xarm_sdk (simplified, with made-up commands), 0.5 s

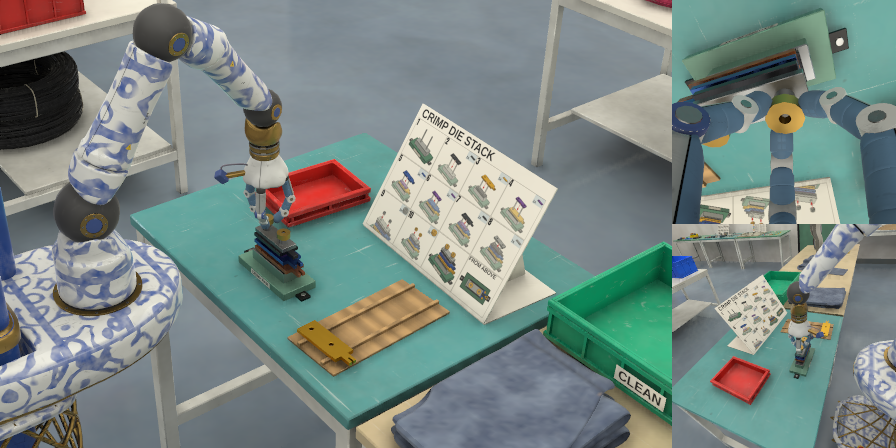R 453 32 126, 1 0 -100, 75 66 0, 21, tips 0 -18 146, 17 11 146, -16 7 145. Base. Camera -522 -1468 1279, 51 66 -55, 80 -60 1
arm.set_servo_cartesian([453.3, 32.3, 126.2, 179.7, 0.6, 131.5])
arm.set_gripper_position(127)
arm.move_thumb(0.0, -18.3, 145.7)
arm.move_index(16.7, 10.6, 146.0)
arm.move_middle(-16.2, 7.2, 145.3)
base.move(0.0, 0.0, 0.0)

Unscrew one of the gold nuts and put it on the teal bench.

arm.set_servo_cartesian([452.3, 33.5, 126.1, 180.4, 0.3, 198.6])
arm.set_gripper_position(37)
arm.move_thumb(-1.0, -10.4, 142.8)
arm.move_index(9.6, 0.5, 140.9)
arm.move_middle(-3.2, 6.0, 140.2)
base.move(-0.1, 0.2, 0.0)
